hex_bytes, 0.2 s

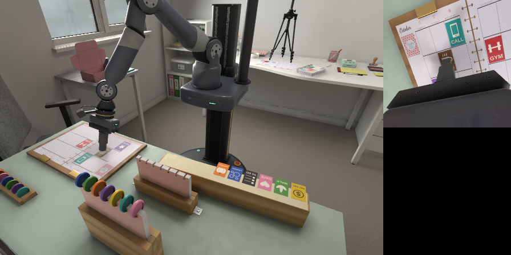R -348 480 625, -18 93 -31, -87 0 49, 0. Base. Camera 1293, -1 53 85, 100 1 0

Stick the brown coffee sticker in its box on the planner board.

8257FE86D800800800FFF800800800
